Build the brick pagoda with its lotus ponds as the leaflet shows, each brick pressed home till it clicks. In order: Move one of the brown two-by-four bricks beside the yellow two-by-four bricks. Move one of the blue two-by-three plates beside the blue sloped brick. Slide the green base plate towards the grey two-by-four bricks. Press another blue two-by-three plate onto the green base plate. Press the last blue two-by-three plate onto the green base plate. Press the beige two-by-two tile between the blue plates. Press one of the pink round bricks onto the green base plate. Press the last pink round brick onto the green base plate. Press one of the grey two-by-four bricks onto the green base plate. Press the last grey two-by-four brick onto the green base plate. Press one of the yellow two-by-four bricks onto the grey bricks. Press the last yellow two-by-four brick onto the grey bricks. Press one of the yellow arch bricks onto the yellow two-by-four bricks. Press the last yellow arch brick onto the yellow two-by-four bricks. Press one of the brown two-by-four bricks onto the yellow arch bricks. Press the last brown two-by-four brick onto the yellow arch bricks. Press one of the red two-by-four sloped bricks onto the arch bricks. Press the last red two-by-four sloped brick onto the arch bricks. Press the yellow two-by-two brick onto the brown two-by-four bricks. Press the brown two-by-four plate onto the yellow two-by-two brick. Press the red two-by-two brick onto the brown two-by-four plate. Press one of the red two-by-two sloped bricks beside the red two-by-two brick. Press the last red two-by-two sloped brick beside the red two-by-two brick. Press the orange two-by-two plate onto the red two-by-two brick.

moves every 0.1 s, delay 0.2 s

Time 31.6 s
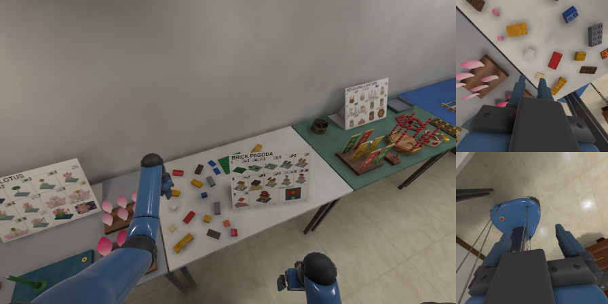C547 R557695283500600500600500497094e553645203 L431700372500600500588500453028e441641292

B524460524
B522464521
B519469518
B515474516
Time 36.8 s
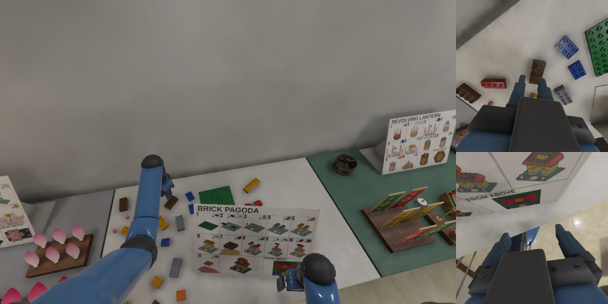C547 R557696283500600500600500497094e554645203 L431702372500600500588500453028e442641292

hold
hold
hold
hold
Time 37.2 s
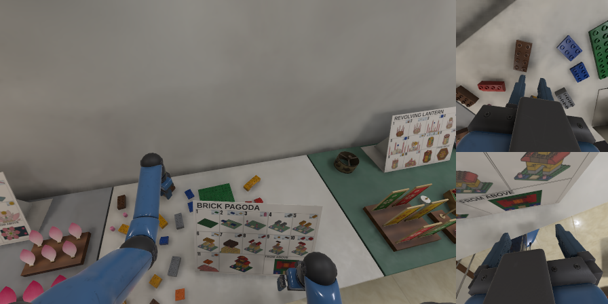C547 R557694283500600500600500497094e554645203 L431700372500600500588500453028e442641292

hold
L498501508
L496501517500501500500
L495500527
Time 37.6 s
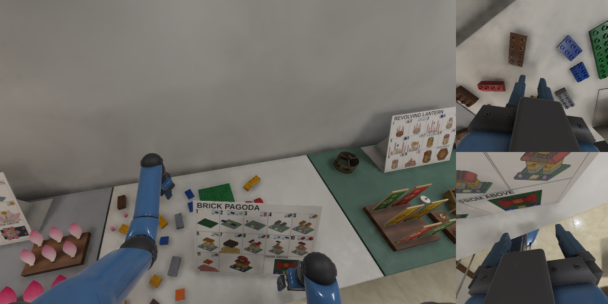C547 R557695283500600500600500497094e554645203 L431700372500600500588500453028e442641292

R500500500 L494501533500501500500
L494501527500501500500
L496500516500501500500
L498499507
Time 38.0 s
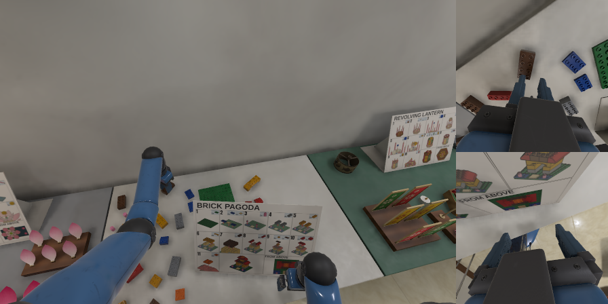C547 R557695283500600500600500497094e554645203 L429701383500600500588500452028e440633304

hold
hold
hold
L501508501
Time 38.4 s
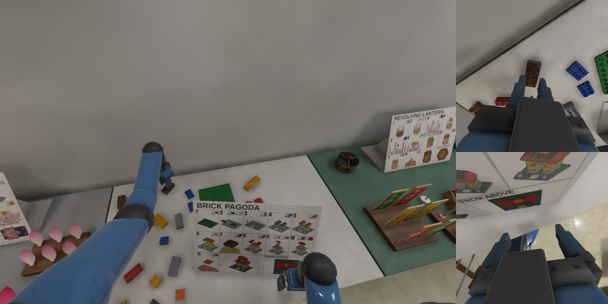C547 R557695283500600500600500497094e554645203 L428701387500600500587500451028e439628309

L501515501
L500515501
L500512501
L500506500
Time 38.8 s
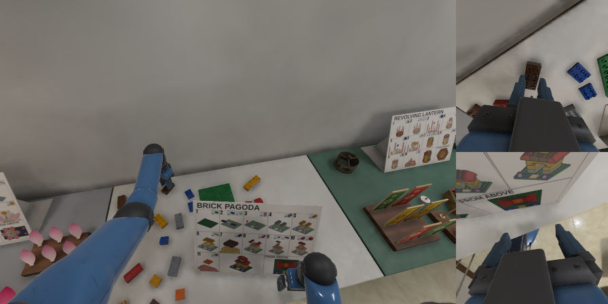C547 R557695283500600500600500497094e554645203 L428704387500600500587500451028e439627310

L500503499
hold
hold
L500503499500500500472
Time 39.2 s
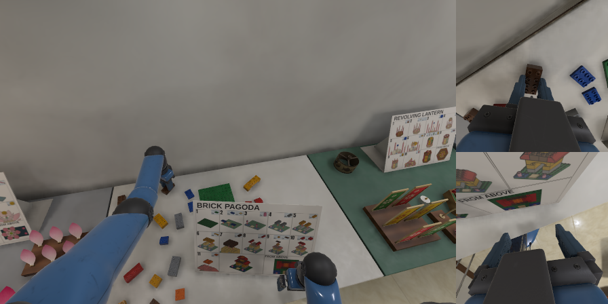C547 R557695283500600500600500497094e554645203 L428707388500600500587500451028e438625312

hold
hold
hold
hold
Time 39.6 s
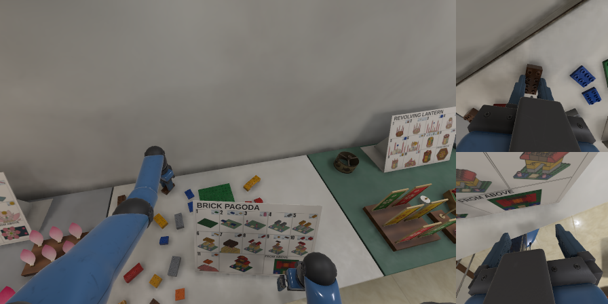C547 R557695283500600500600500497094e554645203 L428707388500600500587500451025e438625312

hold
L500499498
L499492497
L495484490500495500500
L488479478500487500500
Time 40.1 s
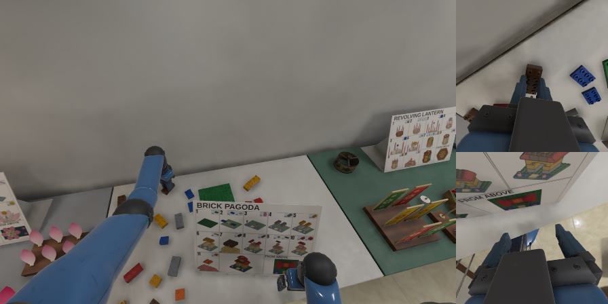C547 R557695283500600500600500497094e554645203 L428706388500600500587500451024e439626311

L483480465500481500500
L478486455499475500500
L474493448499471499500
L473499447499470499500
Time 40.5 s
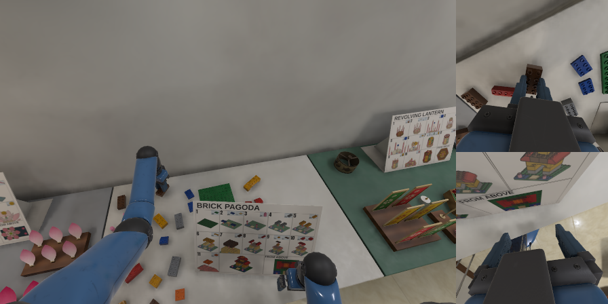C547 R557695283500600500600500497094e554645203 L424699379500600501594501467024e438636300

L475506451499473500500
L481514462499479500500
L487519475500486500500
L493518488500493501500
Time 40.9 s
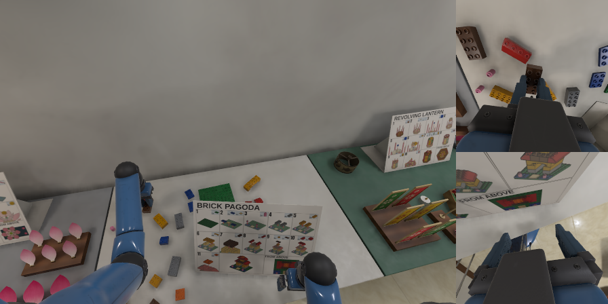C547 R557695283500600500600500497094e554645203 L413698357500600500600500509024e436647281

L498514496500497501500
L500509499
L500505500
L500502500
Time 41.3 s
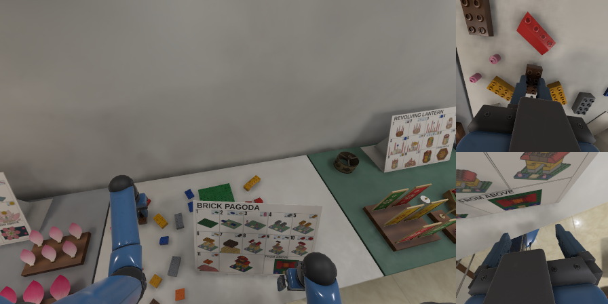C547 R557695283500600500600500497094e554645203 L409705350500600500597500523024e437649275

hold
hold
L500501500500500500510
L500501500500500500504
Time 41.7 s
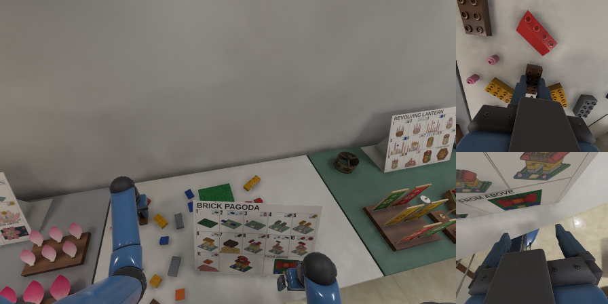C547 R557695283500600500600500497094e554645203 L409707350500600500597500523024e437649275

hold
hold
hold
hold
L501498500
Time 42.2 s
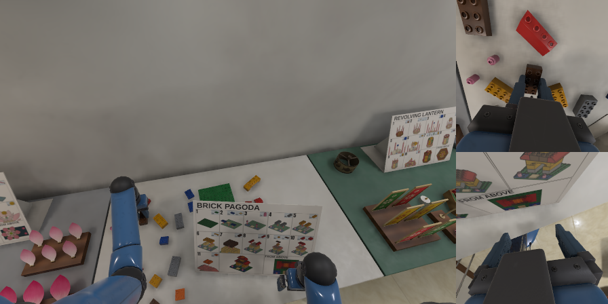C547 R557695283500600500600500497094e554645203 L409707350500600500597500523028e437649275

L502491501
L508486506500498500500
L524489516500495499500
L540494526500492499500
L550498532500489500500
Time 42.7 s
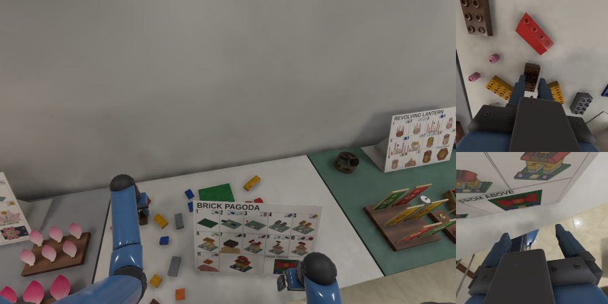C547 R557695283500600500600500497094e554645203 L411703351500600500597500524028e437649276

L556500536500488500500
L557500537500488500500
L554500535500488500500
L547500530500490499500
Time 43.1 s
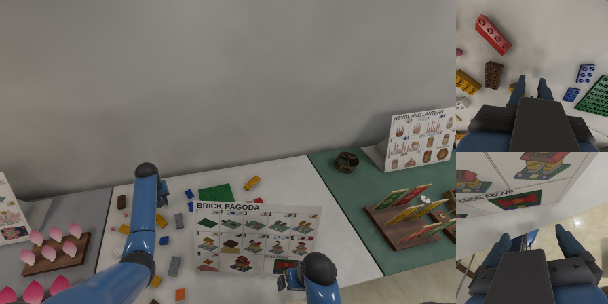C547 R557695283500600500600500497094e554645203 L431702365500600500592500539028e442645285

L537501524501492499500
L523504515501495500500
L512505508500497500500
hold
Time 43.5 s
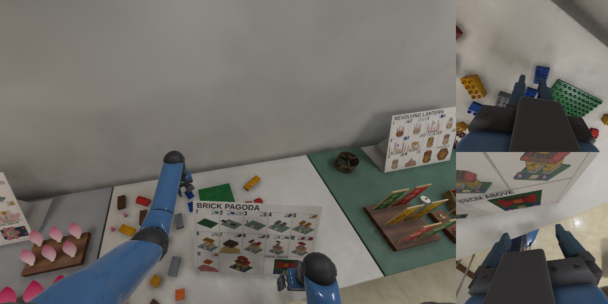C547 R557695283500600500600500497094e554645203 L452703378500600500585500553028e449638298

L501500501
hold
hold
L499507500
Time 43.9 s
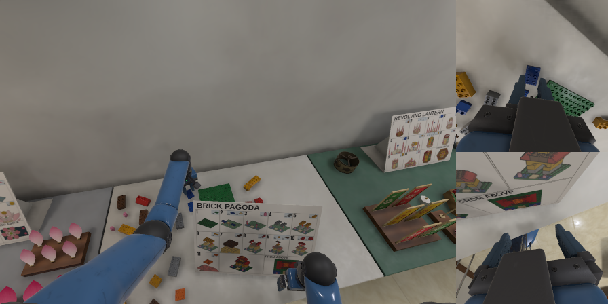C547 R557695283500600500600500497094e554645203 L456704380500600500583501555028e451636301

L499513499
L499514499
L500512500
L500507500
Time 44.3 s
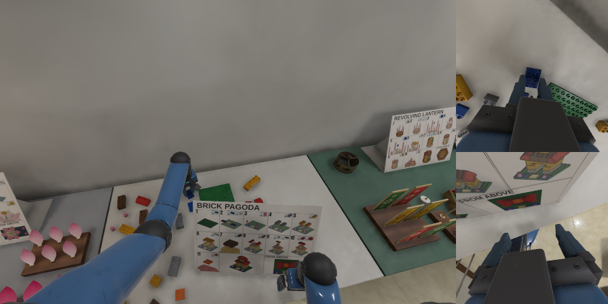C547 R557695283500600500600500497094e554645203 L455708380500600500584500555028e451636301

hold
hold
hold
L500502499500500499472
hold
